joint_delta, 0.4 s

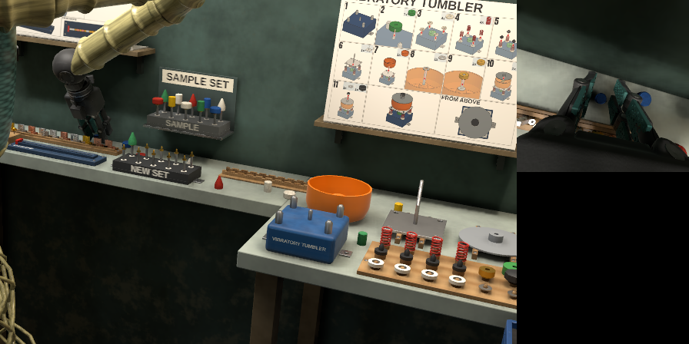R joints 100 -10 60 117 45 59 -76, 464 337 34, 41 38 -83, 68 -73 0, 33. Torso joints 716. Camera -31 -1448 520, 47 83 -30, 88 -47 8

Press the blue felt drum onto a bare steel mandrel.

R498500498494503493496467
